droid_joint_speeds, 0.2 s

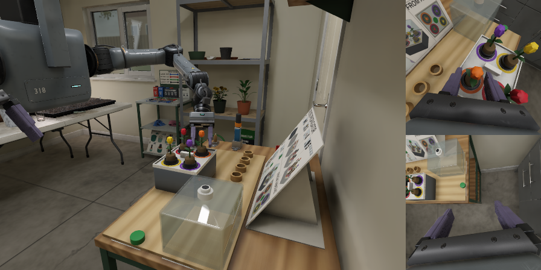R joints 35 94 -11 141 -76 7 -43, 382 -334 286, 44 21 -87, 16 -98 -15, 94. L joints 100 54 -119 102 -27 17 -106, 551 168 141, 24 -64 -73, -93 -36 1, 51. Torso joints 549. Base. Camera 850 -554 436, -36 88 -32, 93 38 0

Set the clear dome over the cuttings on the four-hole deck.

[0.00, 0.00, 0.00, 0.00, 0.00, 0.00, 0.00, 0.00, 0.27, 0.05, 0.15, 0.12, -0.28, 0.09, 0.18, 0.45, 0.000, 0.000, 0.000, 0.00]
